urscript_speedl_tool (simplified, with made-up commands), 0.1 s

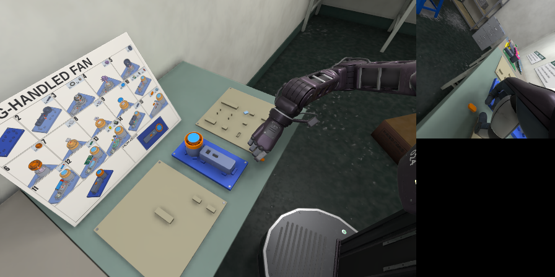R 140 546 359, -21 97 10, -55 -4 -83, 8, tips 14 25 90, 15 55 91, 5 36 62, -8 33 55, -18 33 50. Base. Camera 561, -2 79 61, 100 2 0

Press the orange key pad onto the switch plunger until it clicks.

speedl(in_tool([0.026, 0.005, 0.013, -0.05, 0.58, -0.35]), a=5)
rq_move(228)
set_thumb([0.000, 0.000, 0.000])
set_index([0.000, 0.000, 0.000])
set_middle([0.000, 0.000, 0.000])
set_ring([0.000, 0.000, 0.000])
set_little([0.000, 0.000, 0.000])
set_base([0.000, 0.000, 0.00])
